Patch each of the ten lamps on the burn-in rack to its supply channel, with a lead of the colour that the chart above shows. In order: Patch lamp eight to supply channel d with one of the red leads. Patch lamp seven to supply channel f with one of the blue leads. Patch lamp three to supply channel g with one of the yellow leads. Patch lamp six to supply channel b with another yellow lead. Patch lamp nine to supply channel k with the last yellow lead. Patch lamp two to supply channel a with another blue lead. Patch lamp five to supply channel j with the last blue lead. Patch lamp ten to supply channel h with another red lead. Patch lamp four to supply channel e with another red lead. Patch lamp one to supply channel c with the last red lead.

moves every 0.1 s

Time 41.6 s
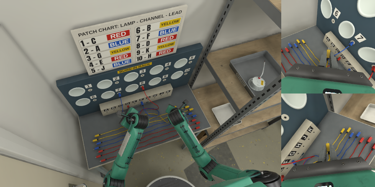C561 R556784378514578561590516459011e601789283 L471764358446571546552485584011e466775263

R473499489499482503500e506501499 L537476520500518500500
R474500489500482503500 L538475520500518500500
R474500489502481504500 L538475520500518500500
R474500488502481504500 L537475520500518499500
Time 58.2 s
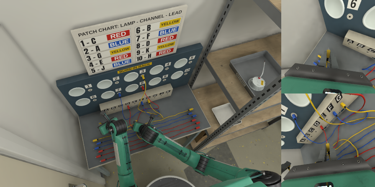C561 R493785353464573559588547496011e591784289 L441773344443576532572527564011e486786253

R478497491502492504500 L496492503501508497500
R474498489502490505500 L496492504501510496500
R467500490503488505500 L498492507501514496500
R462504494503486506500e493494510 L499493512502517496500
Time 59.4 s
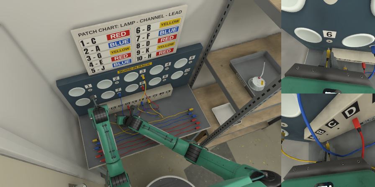C561 R459799370438562547578558526011e577772302 L432771373470576558594514531011e474777265

hold
hold
R501498500
hold
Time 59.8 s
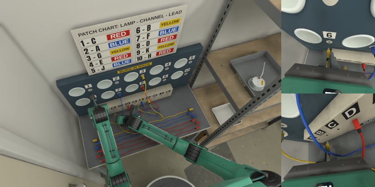C561 R459799370438563547578557526011e577772302 L431771373469576558594514532011e474776266

R501499500 L501499500
R501499503 L500498502499500500500
R500499506500499499500 L499497505
R499499508 L499498507499500501500
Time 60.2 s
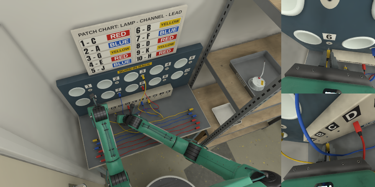C561 R459799372438563547578557527011e576771303 L431771375469576557594514531011e473775267

R499500509 L499498507
R499499508 L499498506
R499499507 L499497505
R499498506 L499498506
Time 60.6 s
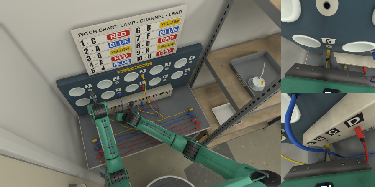C561 R458800376438563547578557527011e574768305 L430771378469576556594515531011e473774269

R499498507 L499498506
R499498507 L499498506
R499498508 L499499508500500500500
R498498509 L499499509
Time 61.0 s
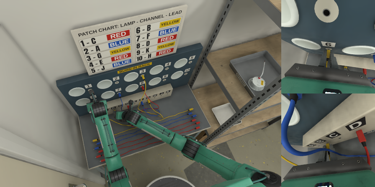C561 R457800378438564546578557527011e573766307 L429771380469577555594515532011e472772272

R498498511 L498499510
hold
hold
R500498503501501501500e501498503 L501499502
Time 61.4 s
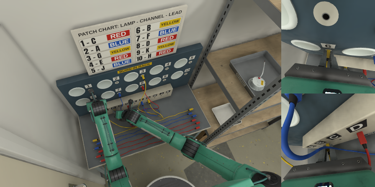C561 R457800378438564545578556526011e572765308 L428771381469577555594515532011e472770273

R502498499e503501501 L502499499
R502498499 L502499498
R502498499501500500515 L502499499501500500514
R502498500500500500509 L502499500500500500509
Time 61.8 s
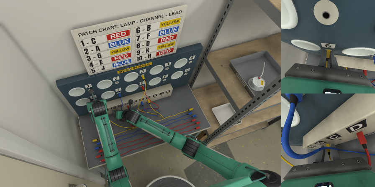C561 R457800379438564546578556527026e573766308 L429771381469577556594515532022e472771272

hold
hold
L501498499
hold
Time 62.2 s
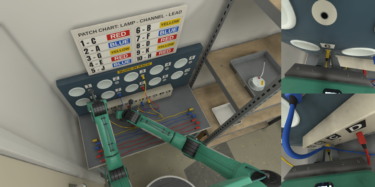C561 R457800379438564546578557526020e573766308 L429771381469577556594515532020e472771272

hold
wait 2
R504496497 L503496497
R507492493 L505493492
R513487483 L509490481
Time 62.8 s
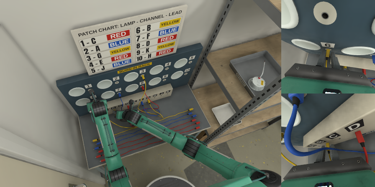C561 R458799378438564546578557526020e575767307 L429770380469577556594515532020e472772271

R516483471501500501500 L512489470
R517481461503501502500 L515493461
R517482456504501503500 L515498456
R519483455506502504500e522525472 L515502454500499500500
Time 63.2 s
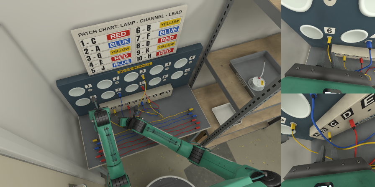C561 R465791362437560549577558528020e583777298 L435767364469577556594515532020e475779261

R523484458507505505500e523524468 L514503456500497500500
R532485467507510506500e523523463 L511504462500493500500
R540487479507514506500 L507505469501489499500
R543489492506517506500 L503507478501486499500
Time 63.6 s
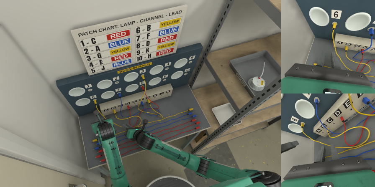C561 R476786349439551560576561525020e594787283 L439768349465576554591515539020e480786250

R544491502505518506500 L500508486501485500500
R542493509504518506500e513509474 L499508491501485500500
R541495513503518506500e510507479 L498508492501484499500
R542496515502518506500e507505479 L497508492501484499500
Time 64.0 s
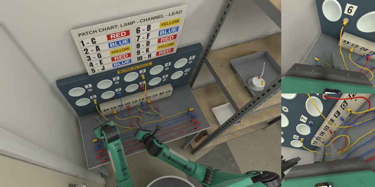C561 R496782351455541579574567507020e600792270 L439772343453575546579512561020e486788248

R543497514501518506500e506504480 L497508492501484500500
R545498515499518505500e505503483 L498508491502483500500
R546500516498518505500e503502486 L498509491502483499500
R546503516496517504500e502501489 L497509492501483499500
